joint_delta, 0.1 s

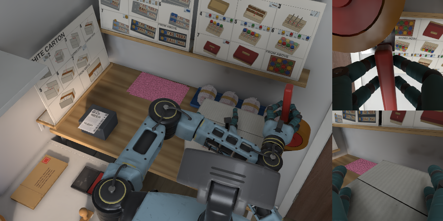R joints 29 -2 -51 91 -16 -37 126, 579 149 1094, 82 54 -17, 55 -84 0, 112, tips 19 -66 131, 19 66 131, -19 66 131, -19 -67 131. L joints 91 8 -99 102 -1 -93 12, 576 -58 1227, 100 -1 0, 1 100 -4, 15, tips 19 12 129, 19 -19 131, -19 -15 131, -19 16 131. Torso joints 790. Base. Camera -211 -37 1993, 61 30 -74, 43 -90 -1

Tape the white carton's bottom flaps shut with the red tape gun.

R501502498498504498498500t500501500m500503500r500502500 L518505511508519499468485t499476486i500546466m500544463r500455468 B500500500
